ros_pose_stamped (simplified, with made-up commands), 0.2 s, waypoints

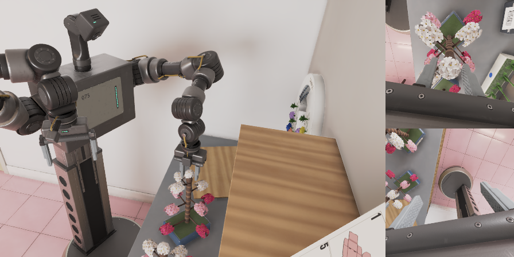R 362 -283 540, 0 0 -100, -60 -80 0, 110. L 520 75 319, 0 0 -100, 96 29 1, 45. Base. Camera 1014 -626 1086, -48 69 -54, 80 60 5
right_pose: {position: {x: 0.3619, y: -0.2830, z: 0.5401}, orientation: {x: 0.948, y: -0.319, z: 0.000, w: 0.000}}
right_gripper: {position: 0.1100}
left_pose: {position: {x: 0.5201, y: 0.0751, z: 0.3190}, orientation: {x: 0.594, y: 0.805, z: 0.002, w: 0.002}}
left_gripper: {position: 0.0453}
base: {forward: 0.0000, left: 0.0000, turn_left: 0.000}

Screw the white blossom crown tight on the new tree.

right_pose: {position: {x: 0.3622, y: -0.2828, z: 0.5399}, orientation: {x: 0.948, y: -0.319, z: 0.000, w: 0.000}}
left_pose: {position: {x: 0.5203, y: 0.0755, z: 0.3192}, orientation: {x: 0.379, y: 0.926, z: -0.001, w: -0.001}}
base: {forward: 0.0002, left: 0.0000, turn_left: 0.000}
